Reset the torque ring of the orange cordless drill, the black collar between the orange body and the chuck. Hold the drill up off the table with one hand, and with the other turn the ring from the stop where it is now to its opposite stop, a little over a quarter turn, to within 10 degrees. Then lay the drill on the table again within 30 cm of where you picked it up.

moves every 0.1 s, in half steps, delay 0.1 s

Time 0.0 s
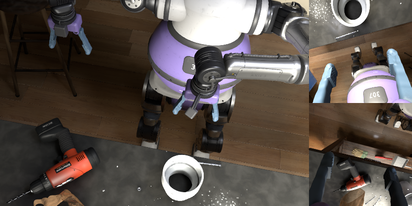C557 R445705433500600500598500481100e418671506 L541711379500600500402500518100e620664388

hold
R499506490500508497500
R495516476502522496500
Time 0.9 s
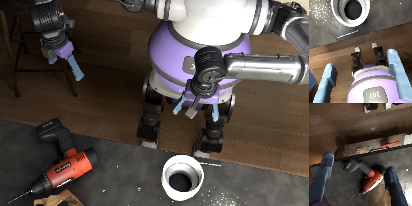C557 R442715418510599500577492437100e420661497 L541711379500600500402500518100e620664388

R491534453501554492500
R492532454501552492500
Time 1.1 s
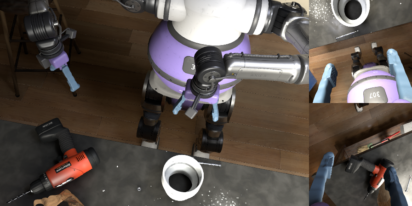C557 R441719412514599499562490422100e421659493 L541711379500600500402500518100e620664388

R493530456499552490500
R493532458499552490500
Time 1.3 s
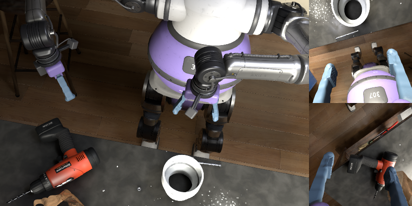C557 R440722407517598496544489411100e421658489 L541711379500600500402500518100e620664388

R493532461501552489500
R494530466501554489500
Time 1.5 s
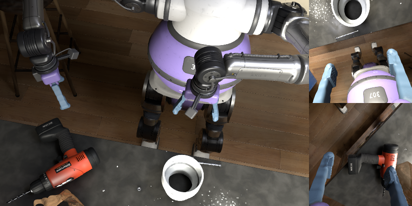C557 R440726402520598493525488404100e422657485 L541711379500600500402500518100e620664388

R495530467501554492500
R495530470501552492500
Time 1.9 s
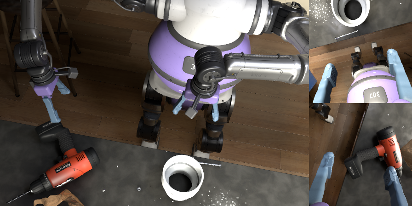C557 R438733395523596486483490402100e422657480 L541711379500600500402500518100e620664388

R496528477499552490500e507492483
R497528479502552490500
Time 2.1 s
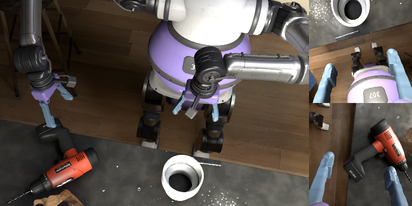C557 R438736392524595482463491407100e423656478 L541711379500600500402500518100e620664388

R500528482502552490500
R500528484502552490500
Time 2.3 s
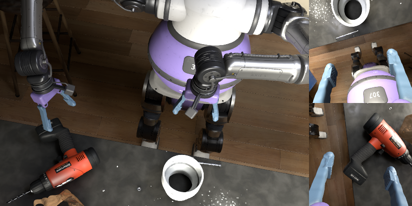C557 R438739390523595478445494417100e424655476 L541711379500600500402500518100e620664388

R500524487502552490500
R499524490501550492500
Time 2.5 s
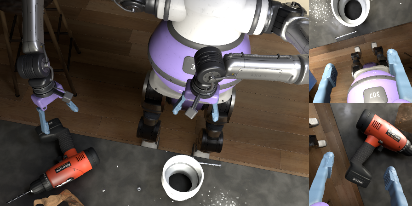C557 R438742388522594475429497430100e425654474 L541711379500600500402500518100e620664388

R499522490501544492500
R500518494501536492500
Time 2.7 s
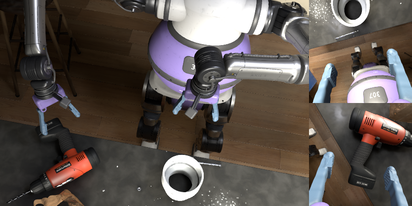C557 R438745387520594471417500444100e426653472 L541711379500600500402500518100e620664388

R500512497499524496500
R500504500500510500500
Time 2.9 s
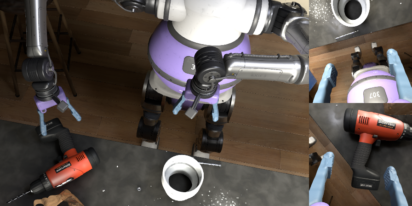C557 R438747387519593469411503455100e427652471 L541711379500600500402500518100e620664388

R500500500
hold
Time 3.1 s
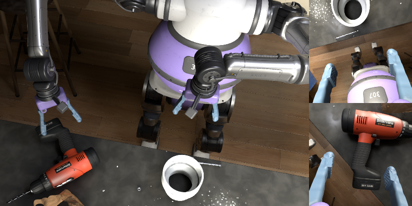C557 R438747386518593468410503458100e428651470 L541711379500600500402500518100e620664388

hold
R498514501
R495536504
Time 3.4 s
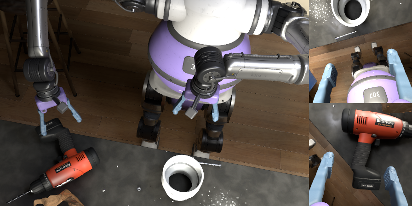C557 R438747386518593468410503457100e428651470 L541711379500600500402500518100e620664388

R495558504
R497572500499502498500
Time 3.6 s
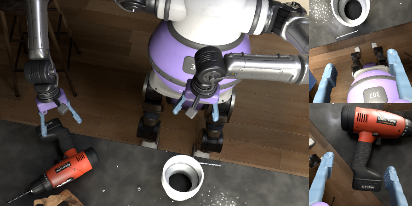C557 R437751387518593469410503457100e427653469 L541711379500600500402500518100e620664388

R499572496
R502566493
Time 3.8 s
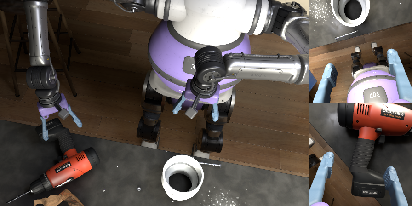C557 R437759387518593468409503458100e426656466 L541711379500600500402500518100e620664388

R505554493
R503538495
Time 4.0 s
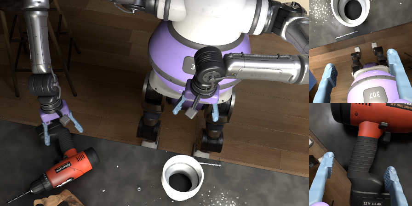C557 R437767386518593468409503458100e425660462 L541711379500600500402500518100e620664388

R502522499
R502508499
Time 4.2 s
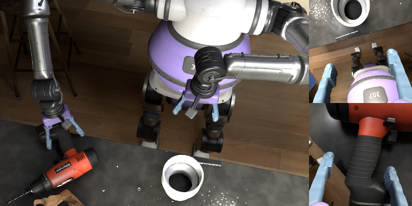C557 R437771385518593468409503458100e425663459 L541711379500600500402500518100e620664388

hold
hold
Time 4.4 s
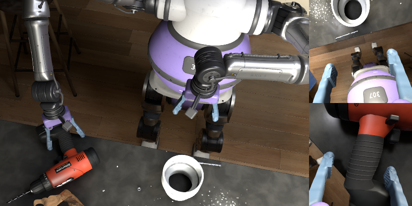C557 R438772385518593468409503458100e425663459 L541711379500600500402500518100e620664388

R500500500500500500460
R500500500500500500460
R500500500500500500460
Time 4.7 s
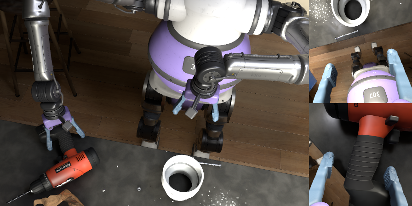C557 R438772385518593468409503458100e425663459 L541711379500600500402500518100e620664388

hold
R500500500500500500460
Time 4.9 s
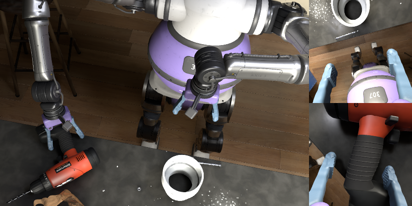C557 R438772385518593468409503458084e425663459 L541711379500600500402500518100e620664388

R500500500500500500460
R500500500500500500460
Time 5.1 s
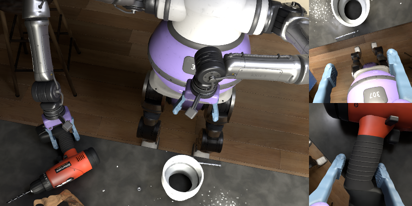C557 R438772385518593468409503458060e425663459 L541711379500600500402500518100e620664388

R501500502500500500460
R501500502500500500460
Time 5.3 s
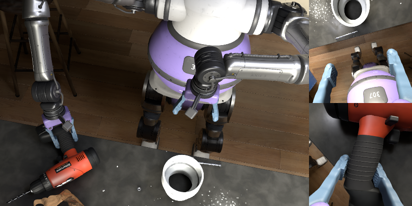C557 R438772385518593468409503458041e425663459 L541711379500600500402500518100e620664388

hold
hold
R501488502 L496494501
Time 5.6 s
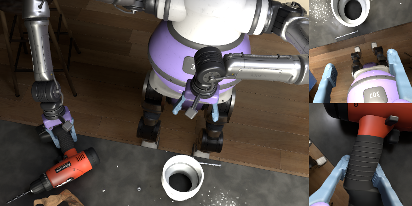C557 R438772385518593468409503458040e425663459 L541711379500600500402500518100e620664388

R501472502 L490484504501500502500
R502450499 L485476507503500503500
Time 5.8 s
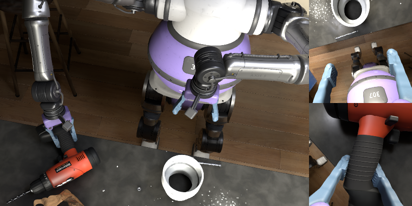C557 R438772386518593469409503458040e425663459 L540711379500600500402500518100e619664388

R501432502498500501500 L482470507
R503412500494498502500 L480466507501498504500
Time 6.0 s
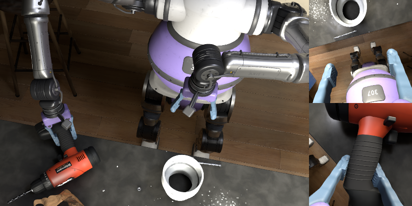C557 R438768386518594470409505458041e425661460 L538708380499600501402499518100e618663388

R505392503493492501500 L477462510502498506500
R512382508490484498500e502466564 L474460509502500506500
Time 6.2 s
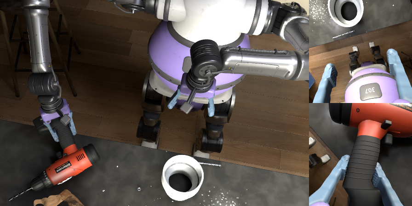C557 R438760387518594471409505458042e426656464 L536704380498600502402498518100e616662389

R516386513489478499500e498476568 L472460511502500506500
R521392519489474499500e497486566 L472460511502498506500
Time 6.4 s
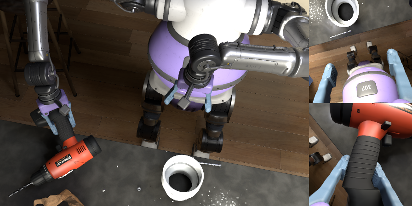C557 R439748388521594472412505452041e427652471 L533700381496600503402495518100e613661390

R527392522489472496500e498492565 L471460509504498505500
R532394528489470496500 L471460509505500506500
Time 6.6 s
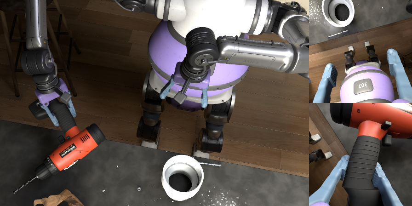C557 R442737390524593473418505443041e427650477 L529695382494600504402493517100e610659391

R537398534487470498500 L471460512504500507500
R545406540489468496500 L471462512504498507500
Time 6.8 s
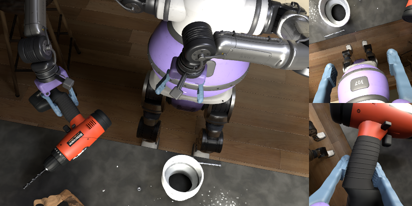C557 R445726393529592474425505434041e427649484 L526691383492599506402491517100e607658392

R550412546490468495500 L468462512505498509500
R556420552489468496500 L465464512505498509500
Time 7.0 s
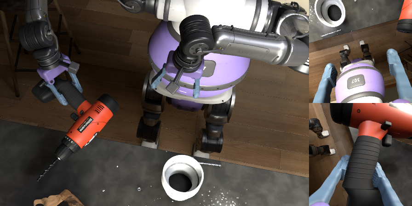C557 R450717398533591476434505425041e426649490 L522686384489599508402488516100e603657394

R561430558488466495500 L465464512505498509500
R566440564489466494500 L466468513505498512500e478488514
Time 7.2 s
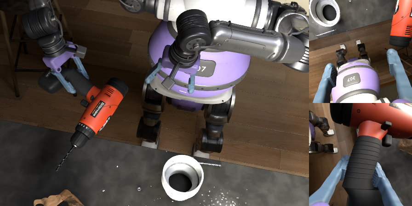C557 R456709404537591479444504417041e427650495 L518682385486598510402484515100e600656395

R567450566492468494500 L465474514507498515500
R565464563492472494500 L468486515509498513500
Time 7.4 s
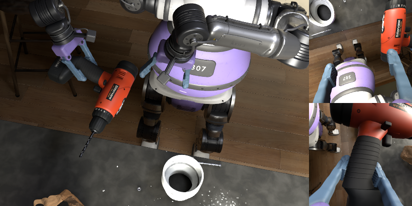C557 R463703411541590482456503410041e426651500 L514679387482598512403480514100e597654397

R558474555492476494500e493526535 L472498511509498513500
R548482546492480494500e495522528 L479506510508498512500
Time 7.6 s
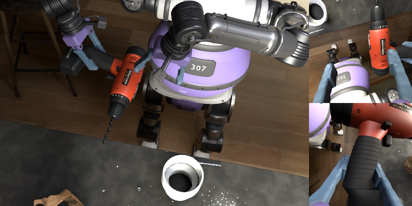C557 R470700419543589486466502406041e426653504 L511677388477596515404475512100e595655398

R538486535492484494500e493522522 L487512509506498510500
R525490523 L494510505504498507500
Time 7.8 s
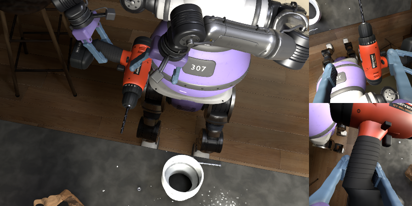C557 R475699424545589489474501403041e426654506 L508678389472594518405470511100e595656397

R512492508496498495500 L498504501
R502492499
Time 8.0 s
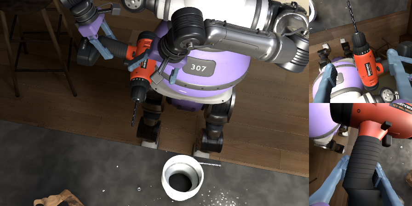C557 R478698427545589490477500403041e425655508 L507679390469593519406467509100e596658396

hold
R500492500493500492500
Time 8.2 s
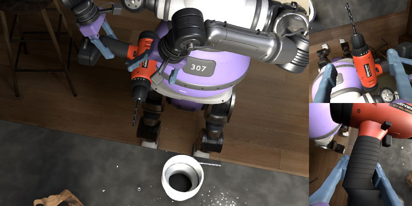C557 R478698427545589490478501403041e425655508 L507679390469593519406467509100e596658396

hold
R502492499493500495500
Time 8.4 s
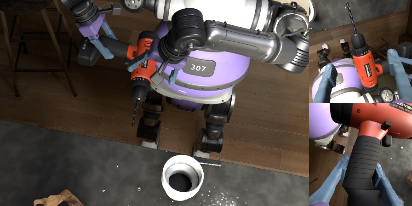C557 R478698427546588490478500403041e425656508 L507679390469593519406467509100e596658396

hold
hold
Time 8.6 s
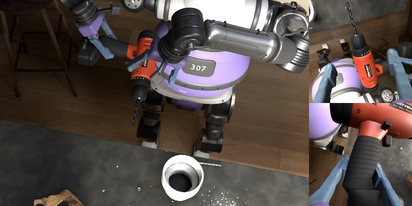C557 R478698427547588489478499403041e425657508 L507679390469593519406467509100e596658396

R500492500496500495500
hold
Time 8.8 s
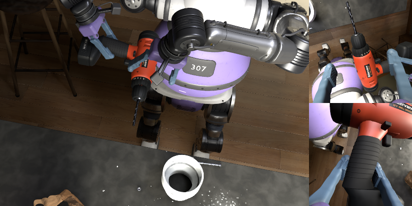C557 R479698427546588489478499403041e425657508 L507679390469593519406467509100e596658396

L501500502
L500504503
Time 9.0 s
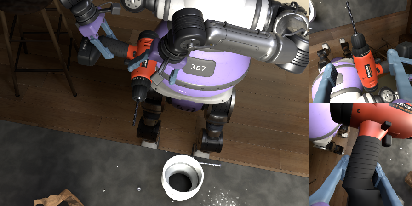C557 R478698427547588489478499403041e425657508 L507679390469593519406467509100e596658396

L495522504503502500500
L487544506506504500500
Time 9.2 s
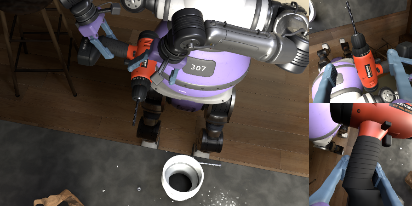C557 R478698427547588489478499403041e425657508 L507679390469593519406467509100e596658395

R500492500495500494500 L478562508507504499500
L478570511507504499500e488534489
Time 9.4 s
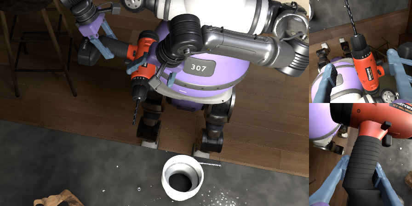C557 R478698427547588489478499403041e425657508 L505684390469593522406467510100e596661394

L479568515
L482558516503500500500
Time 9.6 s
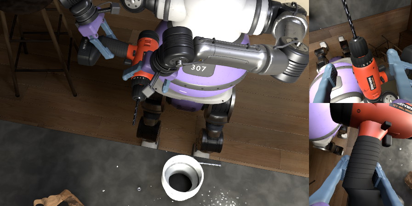C557 R478698427548587488478499403041e424658508 L503692391470592525406467510100e594665393

L486544512
L491532508
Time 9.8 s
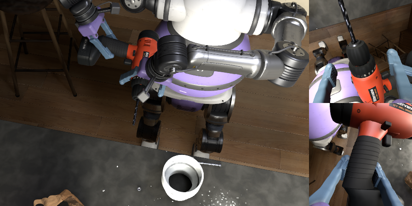C557 R478698427548587488478499403041e424658508 L500699393470592526406467510100e593668392

L497516505
hold
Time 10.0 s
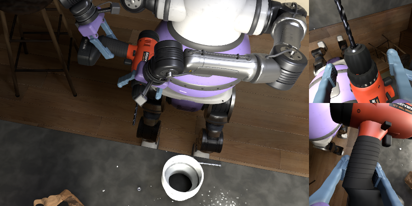C557 R478698427548587488478499403041e424658508 L499703394470592526406467510100e593670391

hold
hold
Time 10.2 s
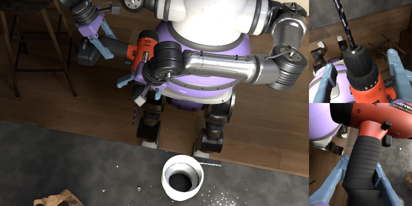C557 R478698427548587488478499403041e424658508 L499703394470592526406467510100e593670391

hold
L500498500500500500460
L501500502500500500460
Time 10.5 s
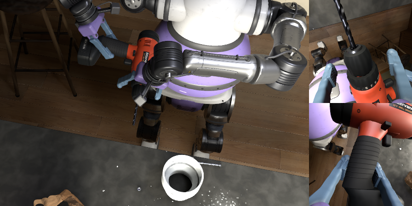C557 R478698427548587488478499403041e424658508 L499703394470592526406467510100e593670391

L501500502500500500460
L500500500500500500460
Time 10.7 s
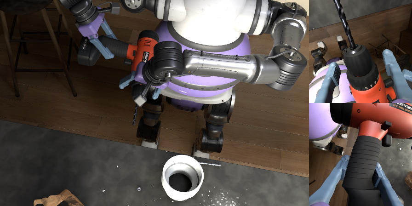C557 R478698427548587488478499403041e424658508 L499703394470592526406467510073e593670391

L501498502500500500460
L501498502500500500460
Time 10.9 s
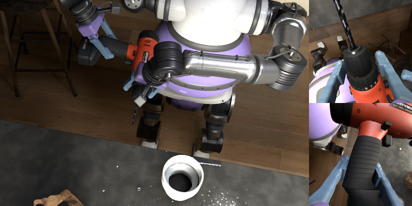C557 R478698427548587488478499403041e424658508 L499703394470592526406467510052e593671391

L501498502500500500490
L500498500500500506490
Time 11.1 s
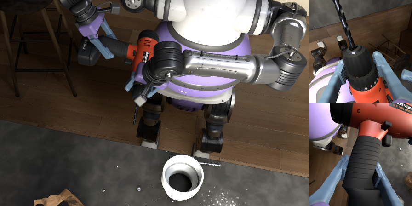C557 R478698427548587488478499402041e424658508 L499703394470592526406467510050e593670391

L498498501500500516490
L498498501504498526500
